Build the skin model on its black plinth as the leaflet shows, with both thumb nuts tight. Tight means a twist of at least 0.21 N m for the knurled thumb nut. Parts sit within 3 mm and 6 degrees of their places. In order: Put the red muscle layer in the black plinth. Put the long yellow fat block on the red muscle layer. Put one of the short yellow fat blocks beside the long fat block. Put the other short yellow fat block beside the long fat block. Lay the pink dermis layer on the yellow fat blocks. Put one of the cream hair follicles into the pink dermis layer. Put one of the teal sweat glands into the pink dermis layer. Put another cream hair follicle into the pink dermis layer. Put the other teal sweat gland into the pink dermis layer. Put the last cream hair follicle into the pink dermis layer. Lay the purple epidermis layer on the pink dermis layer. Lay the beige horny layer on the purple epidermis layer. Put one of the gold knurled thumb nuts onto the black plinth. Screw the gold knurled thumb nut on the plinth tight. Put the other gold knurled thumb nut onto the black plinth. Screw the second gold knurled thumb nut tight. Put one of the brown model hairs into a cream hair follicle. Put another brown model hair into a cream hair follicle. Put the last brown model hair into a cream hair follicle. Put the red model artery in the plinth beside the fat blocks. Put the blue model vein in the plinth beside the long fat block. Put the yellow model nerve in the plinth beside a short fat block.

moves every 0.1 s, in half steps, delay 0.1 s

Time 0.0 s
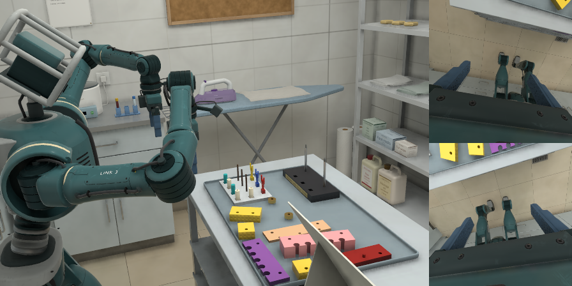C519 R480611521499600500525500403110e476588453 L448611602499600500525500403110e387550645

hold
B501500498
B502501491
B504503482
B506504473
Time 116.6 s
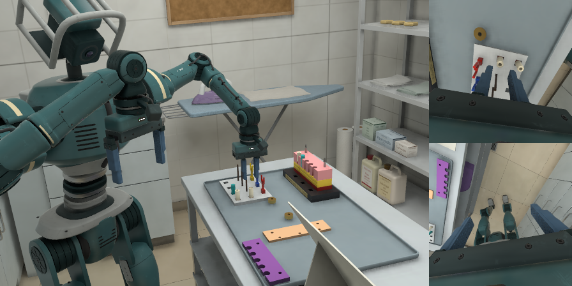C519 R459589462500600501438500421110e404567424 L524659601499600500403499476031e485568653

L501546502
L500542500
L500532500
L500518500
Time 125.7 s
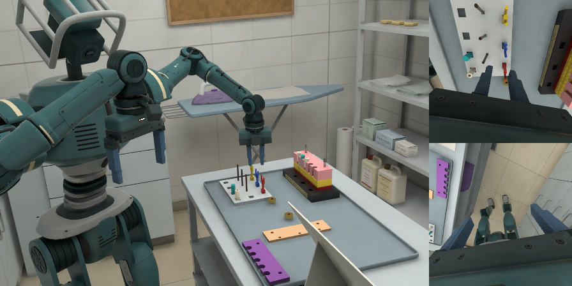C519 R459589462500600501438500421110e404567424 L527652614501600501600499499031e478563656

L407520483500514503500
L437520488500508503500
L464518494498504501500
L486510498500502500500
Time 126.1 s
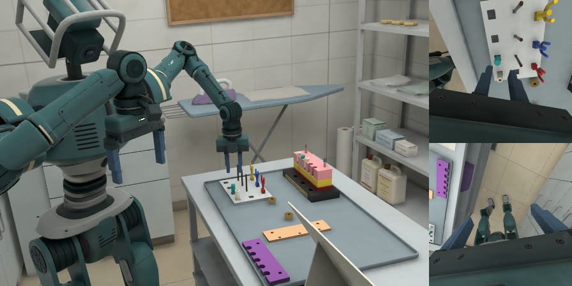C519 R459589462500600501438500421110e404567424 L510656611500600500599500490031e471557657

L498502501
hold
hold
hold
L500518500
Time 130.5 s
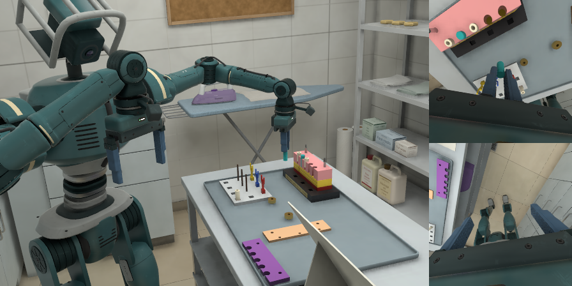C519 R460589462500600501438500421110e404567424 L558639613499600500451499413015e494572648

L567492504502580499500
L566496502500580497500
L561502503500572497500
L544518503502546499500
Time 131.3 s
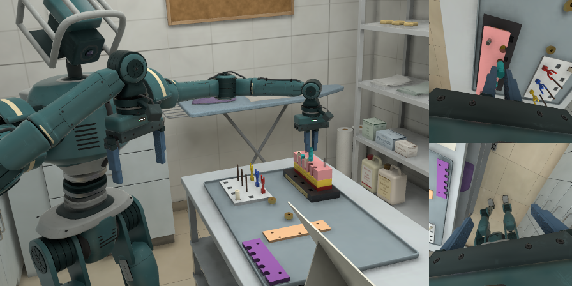C519 R460589462500600501438500421110e404567424 L579641614499600501403499476015e508584634

hold
L500502500
L501506502
L501510502
L500510500
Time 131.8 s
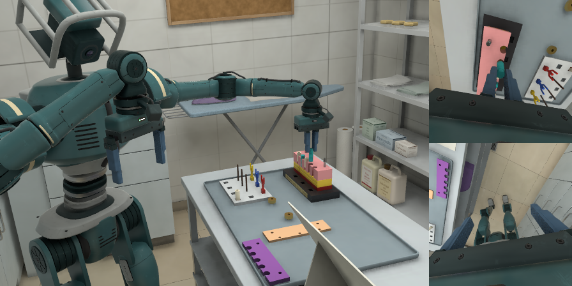C519 R459589462500600501438500421110e404567424 L579642614499600501403499476015e508584634

L500508500
L500508500
L500508500497500500500
L500508500
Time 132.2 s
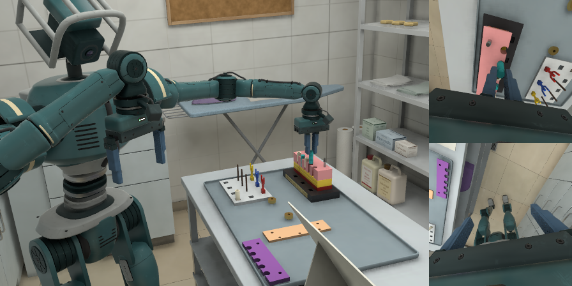C519 R459589462500600501438500421110e404567424 L580644615499600501403499476015e508584633

L500506500
L500510500
L500514500
L500518500501500502500
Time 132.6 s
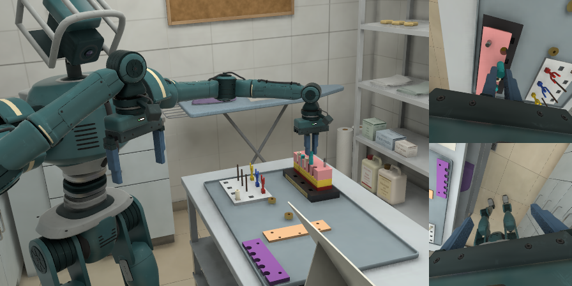C519 R459589462500600501438500421110e404567424 L580645614500600500403500476015e508584634

L500524500
L503504500500500500500
L502502499
L502502499
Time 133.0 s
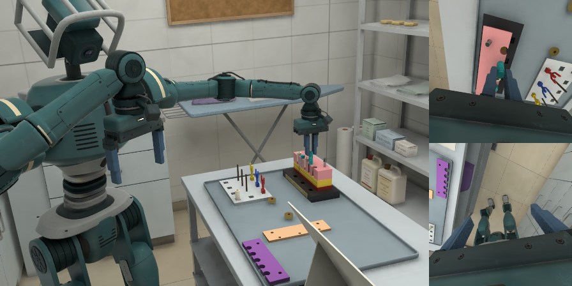C519 R459589462500600501438501421110e404567424 L579645615500600500403500476015e507584634

L500502500501500502500
hold
hold
hold
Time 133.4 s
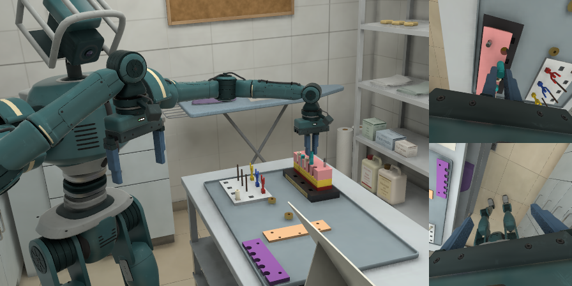C519 R459589462500600501438500422110e404567424 L580645615500600500403500476015e508584634

L499504498
L499506498
L500508500
L500512500
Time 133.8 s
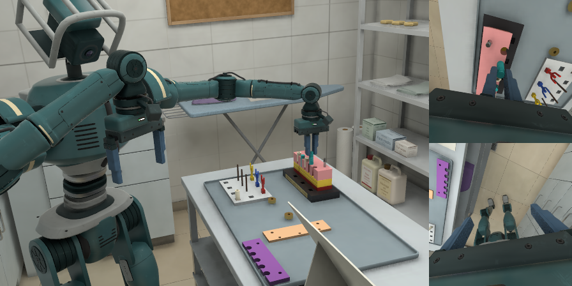C519 R459589462500600501438500421110e404567424 L580645615500600500403500476015e508584634

L500516500
L500520500
L500524500
L503504500500500500500
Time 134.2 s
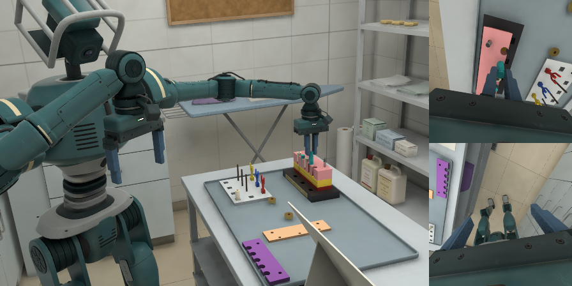C519 R459589462500600501438501421110e404567424 L580645615501600500403500476015e508584634

L503502500501500502500
hold
hold
hold
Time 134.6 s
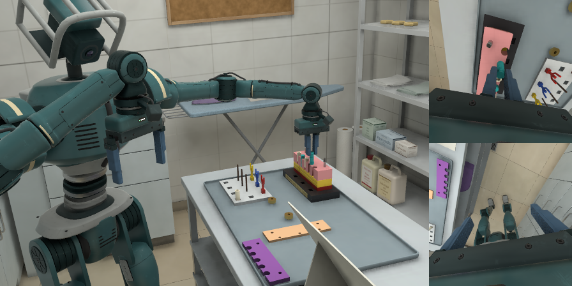C519 R459589462500600501438500421110e404567424 L580645615500600500403500476015e508585634

hold
L497502500
L497500500
L497496500500500503500
L498494501500502503500
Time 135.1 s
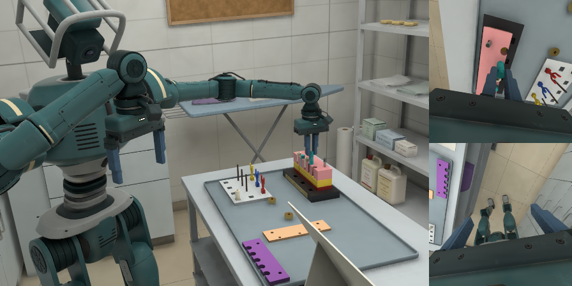C519 R459589462500600501438500421110e404567424 L580645614500600500403500476015e507584634

L497494500
L496496501501500502500
hold
hold
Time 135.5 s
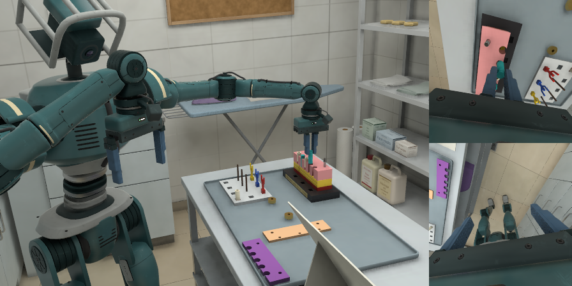C519 R459589462500600501438500421110e404567424 L579644615498600501403499476015e508584634

hold
L503502500502500499500
L504504499506500498500
hold
hold
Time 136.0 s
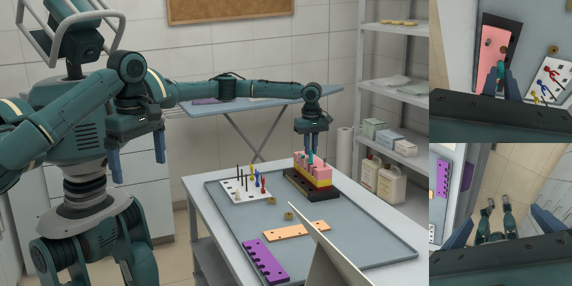C519 R459589462500600501438500421110e404567424 L579644615499600503403499476015e508585633

hold
L501500502
L501500502
hold
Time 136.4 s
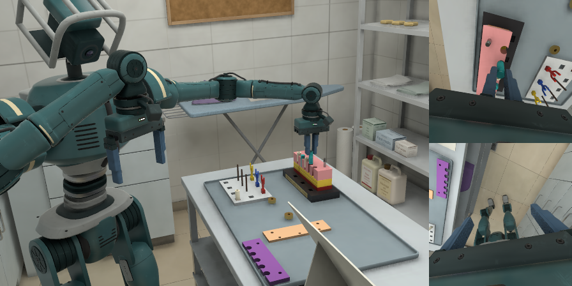C519 R459589462500600501438500421110e404567424 L579645615499600503403500476015e508585633

L498500501
hold
L498502501
L500504500
L500506500
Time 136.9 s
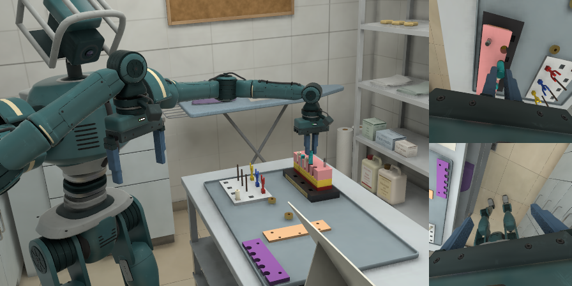C519 R459589462500600501438500421110e404567424 L579645615499600503403500476015e508585633

L500506500
L500508500
L501512502
L500512500
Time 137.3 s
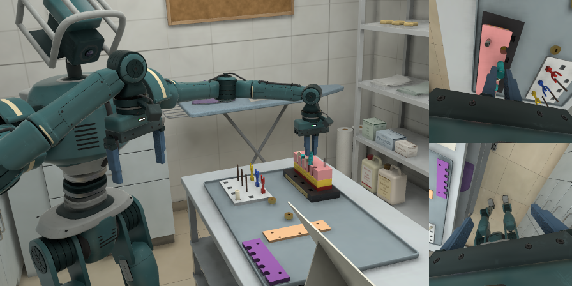C519 R459589462500600501438500421110e404567424 L579646615499600503403500476015e508585633

L500510500
L500510500
L500512500
L500512500
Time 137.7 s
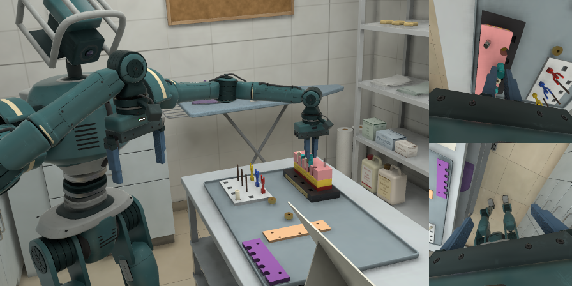C519 R459589462500600501438500421110e404567424 L579648615499600503403500476015e508586633

L500510500
L500510500
L500512500
L500512500
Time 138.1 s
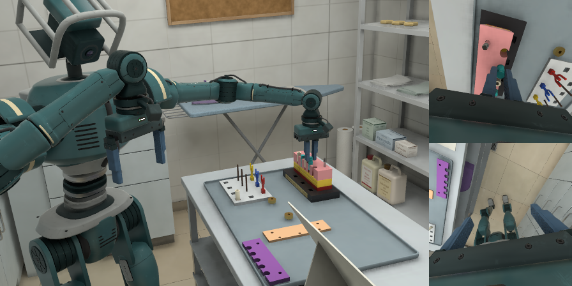C519 R459589462500600501438500421110e404567424 L579651615499600503403500476015e508586633

L500510500
L500510500
L500510500
hold
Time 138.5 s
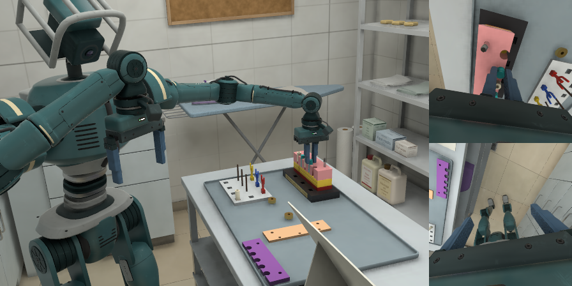C519 R459589462500600501438500421110e404567424 L579653615499600503403500476015e508587632

L500502500
hold
hold
L501500502500500500514
L501500502500500500509
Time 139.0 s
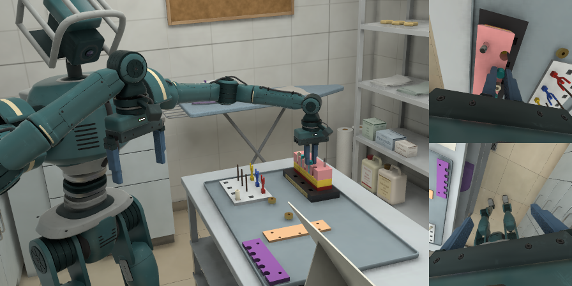C519 R459589462500600501438500421110e404567424 L579654615499600503403500476015e508587632

hold
hold
L499488498
L493468497
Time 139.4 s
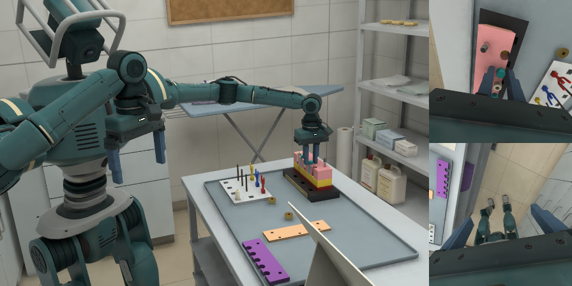C519 R459589462500600501438500421110e404567424 L579654615499600503403500476024e508587632

L473458492
L438466485
L409486479498500501507
L387508472498500501500
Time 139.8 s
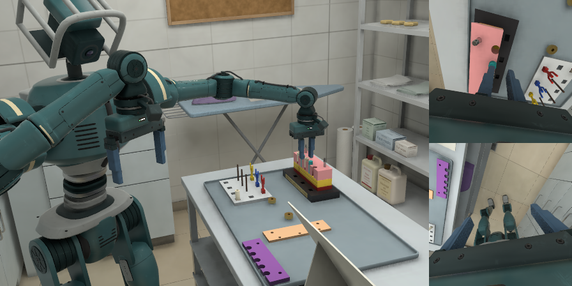C519 R460589462500600501438500421110e404567424 L573647613499600503403500476024e504582638

L380522470
L376526470498500501500
L376526470496498501500
L378524469e456462524
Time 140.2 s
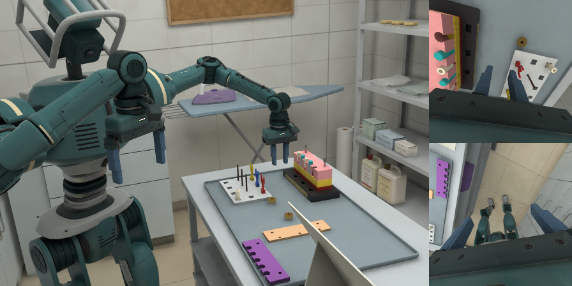C519 R460589462500600501438500421110e404567424 L547650607500600503403500476031e492569649

L379524471e464466515
L387522472e473470510
L408520477498500501500
L437514484
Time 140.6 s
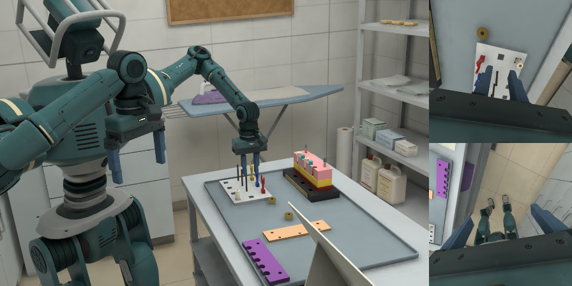C519 R459589462500600501438500421110e404567424 L525654602500600501403500475031e484561652

L461508491
hold
hold
L500500500
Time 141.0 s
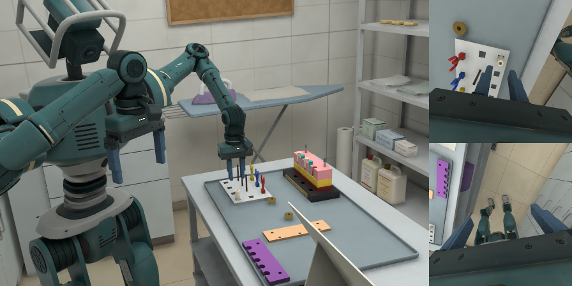C519 R459589462500600501438500421110e404567424 L512657598500600500403500475031e483559653

hold
L500510500
L500526500
L498540501
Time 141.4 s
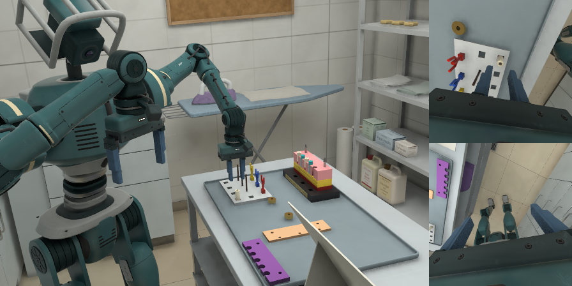C519 R459589462500600501438500421110e404567424 L512658598499600500403499475031e483559652

L501546502
L500546500
L500538500
L500524500
